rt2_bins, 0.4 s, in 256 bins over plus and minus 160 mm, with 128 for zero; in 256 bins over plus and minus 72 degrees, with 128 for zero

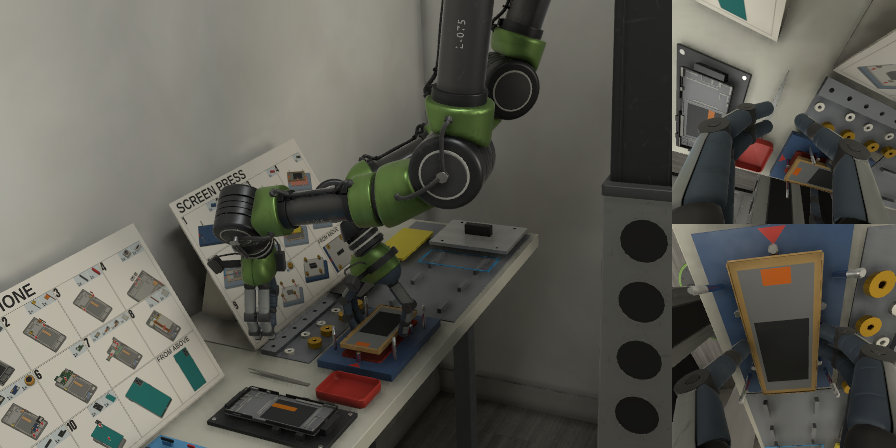R 335 56 843, 1 -2 -100, 100 1 1, 71, tips 0 -45 145, 12 44 147, -12 44 147. L 465 208 893, 0 0 -100, 31 -95 0, 23, tips 0 21 146, 12 -20 147, -12 -20 147. Base. Camera -354 1346 1599, 47 -80 -36, -87 -48 -8

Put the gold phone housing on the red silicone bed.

0 128 128 124 128 128 128 141 128 128 128 128 128 128 128 128 128 128 128 128 128 128 128 208 128 128 128 128 128 128 128 128 128 128 128 128
